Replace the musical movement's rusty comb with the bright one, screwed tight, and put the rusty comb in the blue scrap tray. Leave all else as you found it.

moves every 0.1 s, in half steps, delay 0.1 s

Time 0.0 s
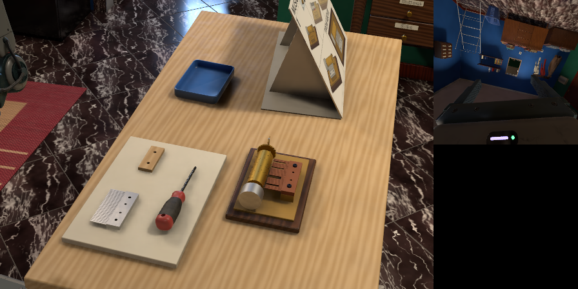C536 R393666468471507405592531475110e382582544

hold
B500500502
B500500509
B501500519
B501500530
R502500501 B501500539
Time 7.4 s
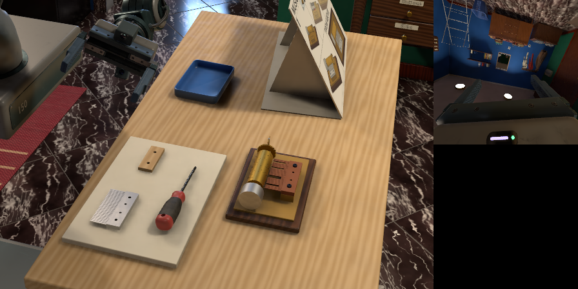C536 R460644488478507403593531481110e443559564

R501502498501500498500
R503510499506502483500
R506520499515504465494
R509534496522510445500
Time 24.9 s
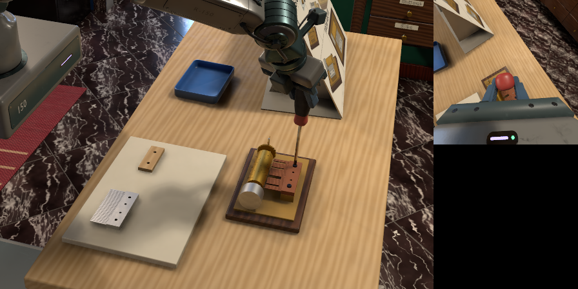C536 R549674530534585539576499435033e446597498

R501472503
R502446501502502501500
R498436496503504502500
R480448490513520510500
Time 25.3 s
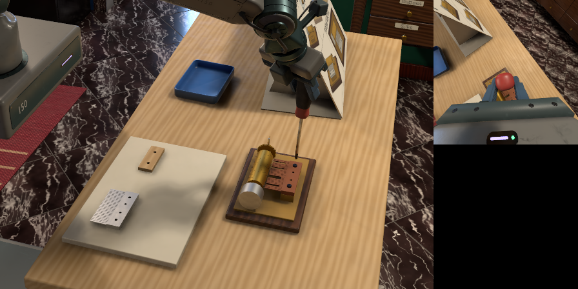C536 R550668531535585538573500432033e445593500

R460472480525538520500
R449500473534548528500
R446520469537552532500
R445530471537554535500e466506472
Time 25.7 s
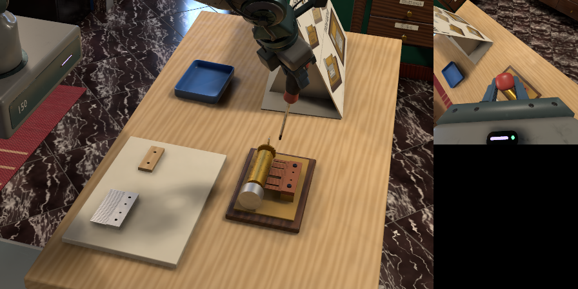C536 R543662527534583543554520418033e438588498

R444530473536554536500e465506473
R442532471535552538500
R443532470534552540500
R443530470536550541500
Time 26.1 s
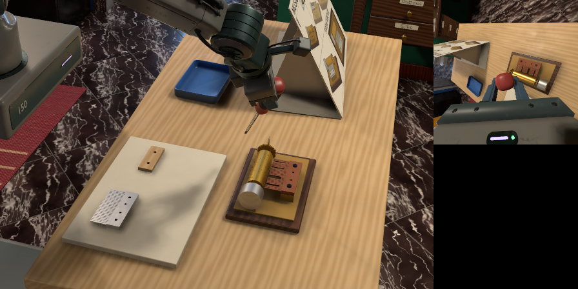C536 R531668520532579552509552415033e431588493

R443528470535550543500
R443530470534548544500
R445530471532548543500
R444532473533546546500
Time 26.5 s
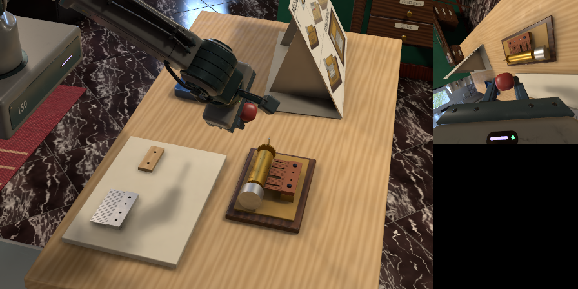C536 R519675514529574561461567437033e425589489

R443530470532546548500
R443530470532544550500
R443530470532544550500e486516484
R445530471531542552500e488518485
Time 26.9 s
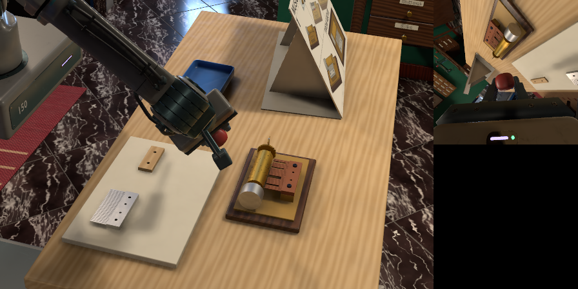C536 R507681507526568569422557473033e422591486

R443530470531540552500
R445540471528540553500
R447552472527538552500
R459568479521528541500
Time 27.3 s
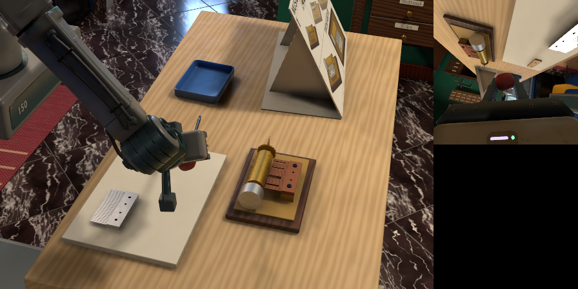C536 R495689501524561575404524511033e420595483

R472584488514518527500
R487590494508508514500
R497588498
R500570500
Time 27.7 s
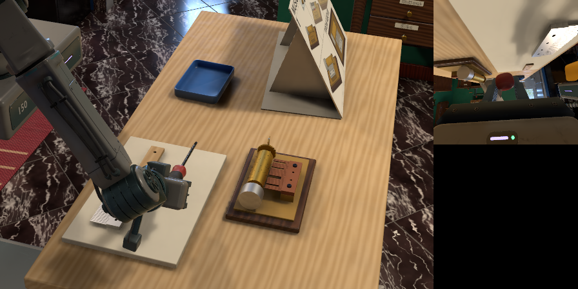C536 R488705498522557579404500527033e423607479

R499548502e502538489
R499530502
R500522500
R500512500
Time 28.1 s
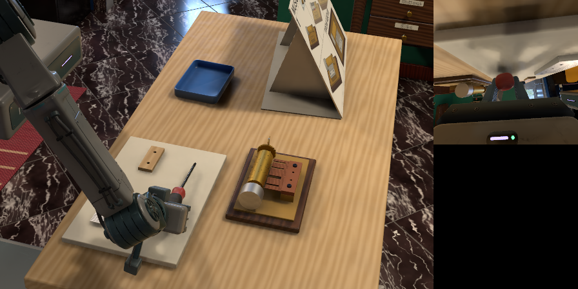C536 R488717498522557579404500527033e425617477

hold
hold
R500500500500500500522
hold
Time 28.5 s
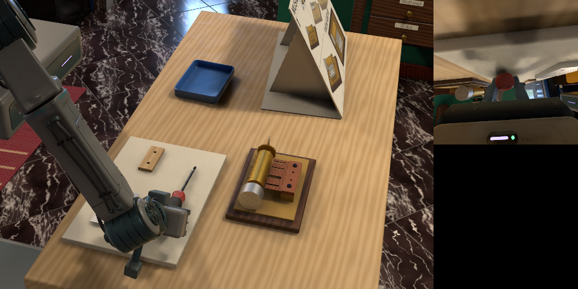C536 R488719498522557579404500527033e425618476

hold
hold
R499486497
R499462494
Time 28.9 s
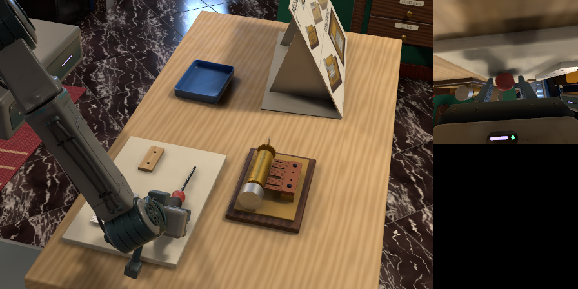C536 R488719498522557579404500527055e425618476

R498434492
R497412489
R511408490495508511496
R535424500490522531500
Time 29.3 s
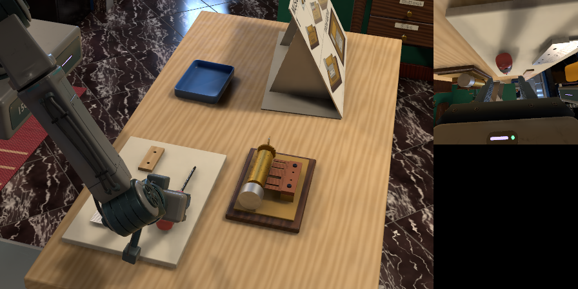C536 R488706496522557579404500527055e423608478

R563456516482536548493
R585490526477548561500
R593508532473558563493e595458589
R596512531469564561500e597470598
